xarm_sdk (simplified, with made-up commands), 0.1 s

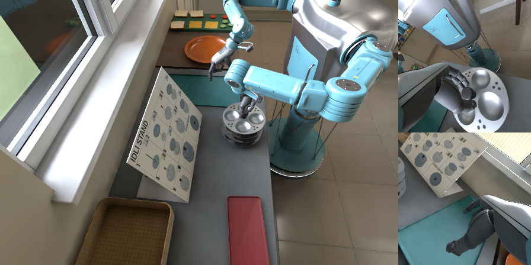R 508 -73 106, 1 17 -99, 100 -2 1, 52, tips 18 -4 123, 21 93 125, 6 34 76. L 491 199 148, 15 13 -98, 76 62 20, 40, tips 15 -19 124, 24 -74 125, 7 -73 125. Base. Camera 780 745 810, -11 -59 -80, -97 23 -3
right.set_servo_cartesian([508.0, -72.7, 106.3, 179.5, -9.6, 88.9])
right.set_gripper_position(462)
right.move_thumb(17.9, -3.6, 123.2)
right.move_index(21.0, 92.8, 125.3)
right.move_middle(5.6, 34.3, 75.6)
left.set_servo_cartesian([491.1, 199.1, 148.1, 168.8, -0.1, 129.5])
left.set_gripper_position(352)
left.move_thumb(15.4, -18.7, 124.3)
left.move_index(23.6, -73.7, 125.0)
left.move_middle(6.5, -73.1, 124.8)
base.move(0.0, 0.0, 0.0)

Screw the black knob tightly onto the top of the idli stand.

right.set_servo_cartesian([508.1, -72.3, 106.3, 179.5, -9.6, 88.9])
right.set_gripper_position(455)
right.move_thumb(18.0, -3.4, 123.2)
right.move_index(21.1, 92.6, 125.3)
right.move_middle(5.6, 34.2, 75.5)
left.set_servo_cartesian([491.7, 199.2, 149.1, 168.7, -0.1, 154.4])
left.set_gripper_position(355)
left.move_thumb(15.4, -19.0, 124.3)
left.move_index(23.6, -74.1, 124.9)
left.move_middle(6.5, -74.2, 124.8)
base.move(0.0, 0.1, 0.0)
